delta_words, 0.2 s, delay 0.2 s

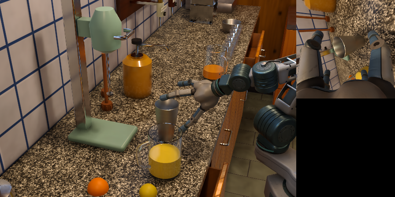R 122 666 1157, -66 63 41, -1 54 -84, 160, tips 0 -93 158, 93 0 158, 0 93 158, -93 0 158. Camera 834, 0 48 88, 100 1 0

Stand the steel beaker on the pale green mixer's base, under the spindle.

R left 3 down 5 away 8 tipaway 2 tipleft 1t500500500i500500500m500500500r500500500
